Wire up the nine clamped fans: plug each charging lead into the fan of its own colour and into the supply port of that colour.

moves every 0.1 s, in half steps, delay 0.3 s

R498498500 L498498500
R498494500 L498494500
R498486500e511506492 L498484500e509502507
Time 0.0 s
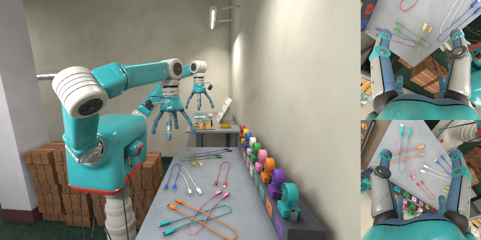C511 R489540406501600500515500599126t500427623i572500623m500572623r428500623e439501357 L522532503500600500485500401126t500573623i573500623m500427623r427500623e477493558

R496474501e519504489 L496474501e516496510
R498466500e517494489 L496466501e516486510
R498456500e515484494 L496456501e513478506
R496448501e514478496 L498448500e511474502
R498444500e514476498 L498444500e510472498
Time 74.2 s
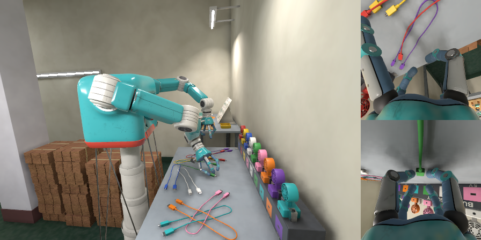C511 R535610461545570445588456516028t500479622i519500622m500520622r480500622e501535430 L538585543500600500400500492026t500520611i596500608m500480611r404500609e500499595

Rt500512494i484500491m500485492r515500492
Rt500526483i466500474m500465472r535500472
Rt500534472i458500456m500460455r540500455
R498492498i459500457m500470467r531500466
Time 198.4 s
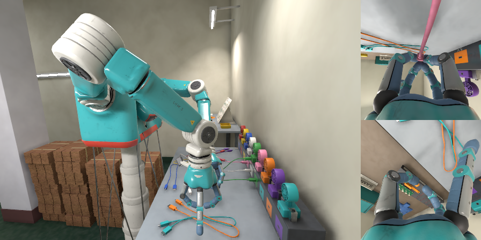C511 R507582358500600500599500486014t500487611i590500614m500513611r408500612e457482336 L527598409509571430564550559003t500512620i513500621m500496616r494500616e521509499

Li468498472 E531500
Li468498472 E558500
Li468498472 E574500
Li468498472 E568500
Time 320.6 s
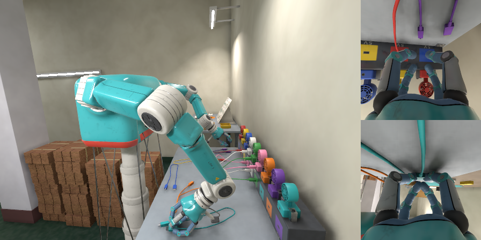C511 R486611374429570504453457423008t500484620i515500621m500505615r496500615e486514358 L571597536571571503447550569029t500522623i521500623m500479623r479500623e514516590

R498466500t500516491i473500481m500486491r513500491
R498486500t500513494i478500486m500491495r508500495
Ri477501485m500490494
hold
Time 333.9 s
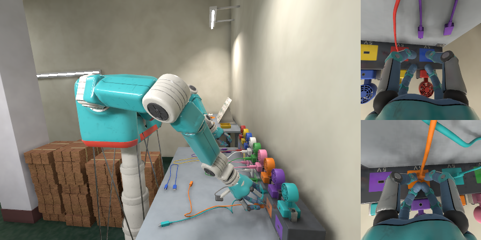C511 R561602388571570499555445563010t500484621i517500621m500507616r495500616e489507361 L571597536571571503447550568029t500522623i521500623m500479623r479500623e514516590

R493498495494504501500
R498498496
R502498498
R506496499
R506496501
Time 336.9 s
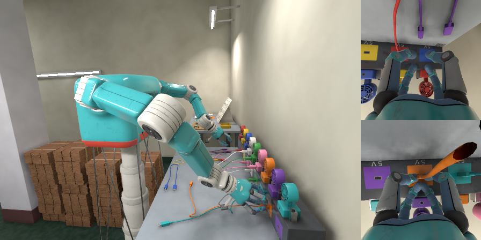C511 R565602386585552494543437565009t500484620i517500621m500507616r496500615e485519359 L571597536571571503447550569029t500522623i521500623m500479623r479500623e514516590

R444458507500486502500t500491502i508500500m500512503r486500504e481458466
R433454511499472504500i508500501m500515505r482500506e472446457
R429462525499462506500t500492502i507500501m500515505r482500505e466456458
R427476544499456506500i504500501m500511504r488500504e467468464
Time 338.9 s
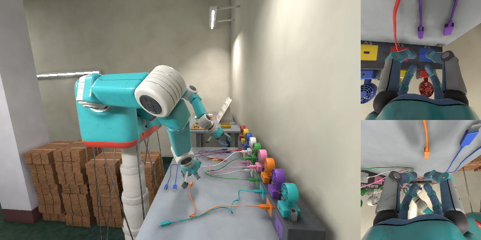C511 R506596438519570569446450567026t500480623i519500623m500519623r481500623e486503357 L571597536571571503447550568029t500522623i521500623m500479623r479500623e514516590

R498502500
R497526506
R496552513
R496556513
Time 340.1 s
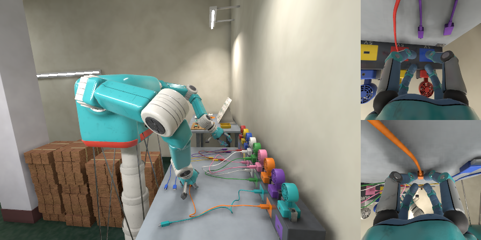C511 R505610441518570569444450566017t500484622i514500621m500514621r486500621e487516361 L571597536571571503447550569029t500522623i521500623m500479623r479500623e514516590

Rt500532474i459500459m500460459r540500459
Rt500532471i460500455m500465460r535500460
R498486500t500531473i460500455m500468465r533500464
R498474500m500469466r532500465
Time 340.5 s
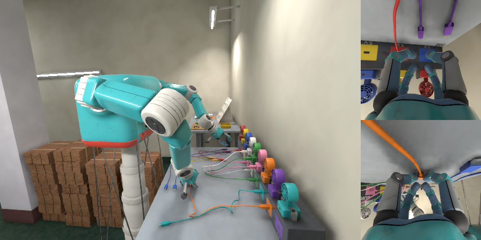C511 R505610441518570569444450566008t500486621i513500621m500507618r493500618e487516361 L571597536571571503447550569029t500522623i521500623m500479623r479500623e514516590

R500460500t500530474
R500452500
R500468500
R498488500
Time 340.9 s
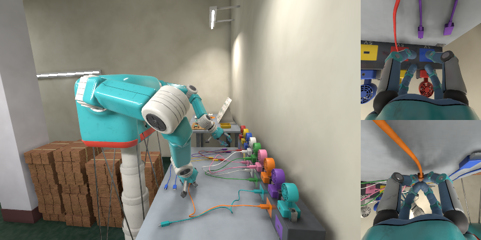C511 R505607441518570569444450566003t500487620i512500621m500504616r495500616e488511361 L571597536571571503447550569029t500522623i521500623m500479623r479500623e514516590

hold
hold
R511474491500516500500
R526452481500532500500
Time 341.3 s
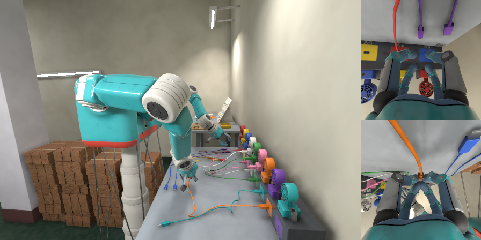C511 R505601441518570569444450566003t500487620i512500621m500504616r495500616e489507361 L571597536571571503447550569029t500522623i521500623m500479623r479500623e514516590

R545452470500542500500
R559468460500548500500
R569476453500556500500e503468510
R572478450500562500500e506472513
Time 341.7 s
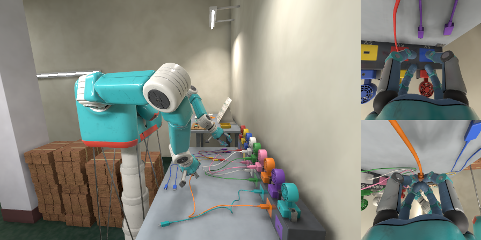C511 R509595438528570565455449574003t500487620i512500621m500504616r495500616e489501361 L571597536571571503447550568029t500522623i521500623m500479623r479500623e514516590

R572478452500564500500e503484508
R573480454500564500500e503496506
R572480452500564500500e505498509
R573480454498564498500
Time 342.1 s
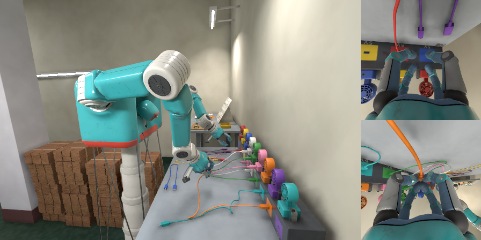C511 R525590427553570548491449586003t500487620i512500621m500504616r495500616e490493363 L571597536571571503447550568029t500522623i521500623m500479623r479500623e514516590

R575482458498560498500
R576488462500556500500
R575498470500550500500e524506547
R574506480500542500500e528512557
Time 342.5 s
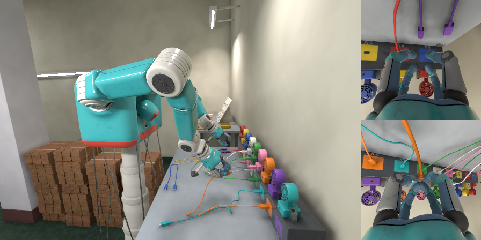C511 R542586417570570517530449581003t500487620i512500621m500504616r495500616e491492365 L571597536571571503447550569029t500522623i521500623m500479623r479500623e514516590

R563506490500524500500
R548502494500508500500
R526500495500502500500
Rt500530475i460500454
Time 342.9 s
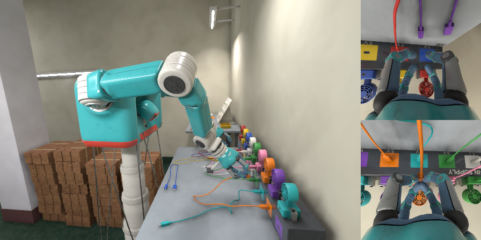C511 R559587410572570493556449565003t500487620i512500621m500504616r495500616e496493375 L571597536571571503447550568029t500522623i521500623m500479623r479500623e514516590

hold
hold
hold
hold
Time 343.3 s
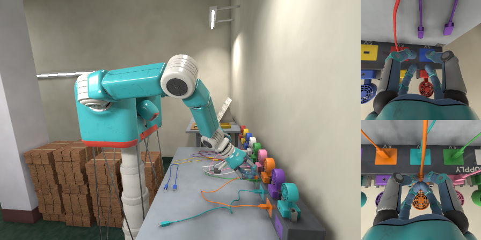C511 R564587409571570492557449565003t500487620i512500621m500504616r495500616e497494378 L571597536571571503447550568029t500522623i521500623m500479623r479500623e514516590

R504500501499498496500
R512502500499496494500
R514500498
R514496498
R516496500
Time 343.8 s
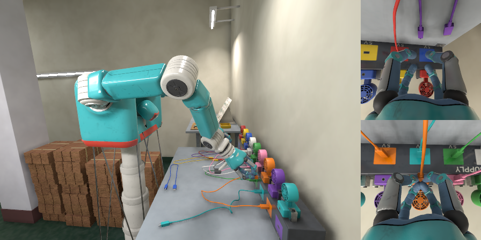C511 R565588409573568493555448565003t500487620i512500621m500504616r495500616e497496378 L571597536571571503447550569029t500522623i521500623m500479623r479500623e514516590

R522496497
R520496495
hold
hold
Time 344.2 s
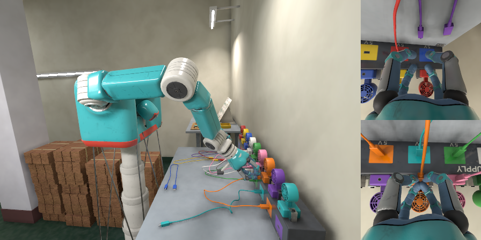C511 R567588409573568493555448566003t500487620i512500621m500504616r495500616e498496379 L570597536571571503447550568029t500522623i521500623m500479623r479500623e514516590

R502494498
R492496499
R488500500
R488502502i460500452
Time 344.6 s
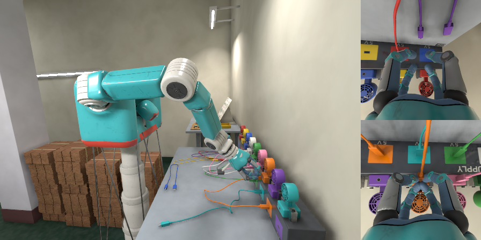C511 R567588409573568493555448566003t500487620i512500621m500504616r495500616e498496378 L570597536571571503447550568029t500522623i521500623m500479623r479500623e514516590

R494502501e503504506
R502502500500500500500e503500510
R514498498
R522496497
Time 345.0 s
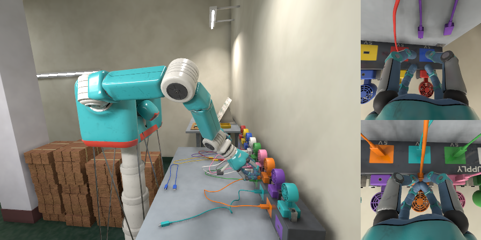C511 R566588409573568493554448566003t500487620i512500621m500504616r495500616e497497377 L571597536571571503447550569029t500522623i521500623m500479623r479500623e514516590

R522496495
hold
R516496496
hold
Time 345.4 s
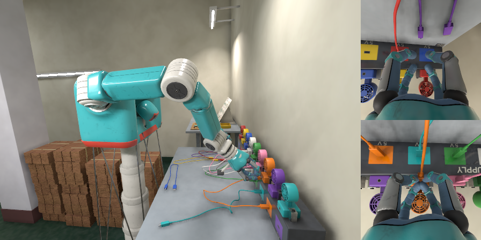C511 R567588409573568493555448566003t500487620i512500620m500504616r495500616e498497379 L570597536571571503447550568029t500522623i521500623m500479623r479500623e514516590

hold
R512494496
R507490495
R507490495499500496500
R509490495499500494500t500529476
R515492494497500492500
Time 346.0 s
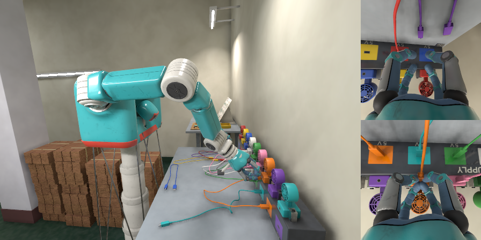C511 R567588409573568493555448566003t500487620i512500621m500504616r495500616e498496379 L570597536571571503447550568029t500522623i521500623m500479623r479500623e514516590

R521492493497502490500
hold
hold
R513494494499500496500
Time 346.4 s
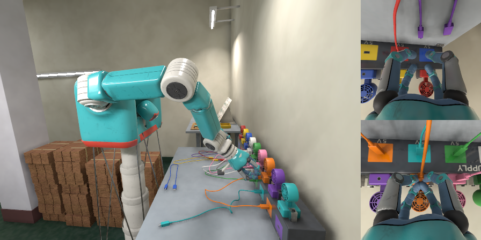C511 R567588409575566493553447566003t500487620i512500621m500504616r495500616e498497378 L570597536571571503447550568029t500522623i521500623m500479623r479500623e514516590

hold
hold
R515494494499502494500
R519496493499502492500
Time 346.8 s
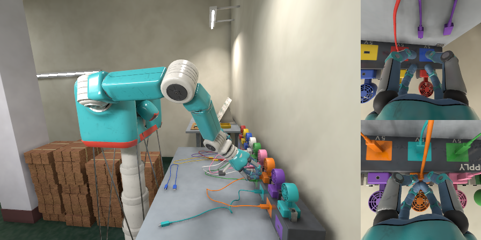C511 R568587409576565493552446566003t500487620i512500621m500504616r495500616e498498378 L570597536571571503447550568029t500522623i521500623m500479623r479500623e514516590

R521496493
R523494493499500492500t500530473i460500455
hold
hold
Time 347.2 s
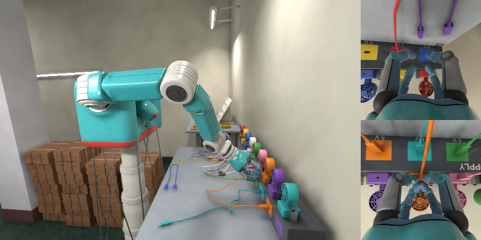C511 R568587409577563493551445566003t500488620i512500621m500504616r495500616e497499378 L570597536571571503447550568029t500522623i521500623m500479623r479500623e514516590

R512494496500502498500t500524482i465500469m500474476r527500475
R500494500500502500500t500509495i485500492m500490493r511500493
R498494500500500500500t500499500i501500500m500501500r499500500
R496492501r500500499
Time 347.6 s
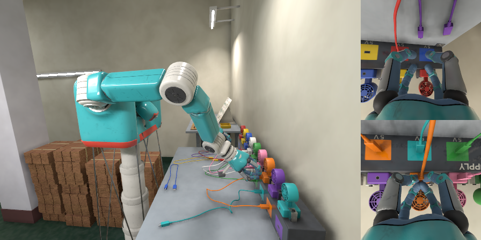C511 R568587409578562493550445567003t500488620i512500621m500504616r495500616e497499377 L570597536571571503447550568029t500522623i521500623m500479623r479500623e514516590

R482482502t500499499i501500499m500501499r500500499
R462470505t500498499i501500499m500501499r499500499e495470493
R440456506500506502500t500492501i507500500m500509502r492500502e490454487
R423452500501512504500t500492502i509500501m500513504r488500503e488452487
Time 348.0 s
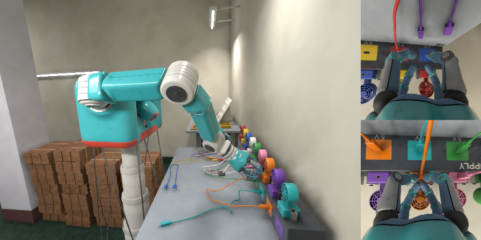C511 R568587409578563493550445566008t500485621i515500622m500506617r492500618e497498377 L571597536571571503447550569029t500522623i521500623m500479623r479500623e514516590

R421468470501514504500t500493502i509500502m500514505r487500504e480462468
R431490434501518504500t500496502m500511504r489500504e474482453
R440504411501520506500m500508503e463502434
R447512404501520508500m500503502r497500502e454514421
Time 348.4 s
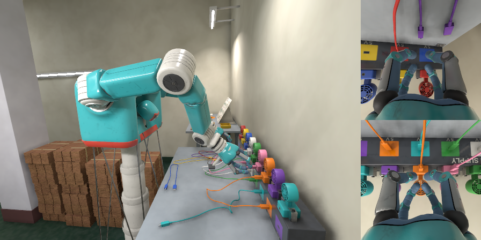C511 R554578409576564489555445563024t500478621i521500621m500515619r484500619e494488372 L571597536571571503447550568029t500522623i521500623m500479623r479500623e514516590

R451512403501520506500t500503499i494500499m500495499r505500499e450516426
R453512403501520506500t500501500i500500501m500501500r499500500e442518425
R456512407501518506500m500501500
R456512413502516504500t500499501i502500501r497500501e440514441
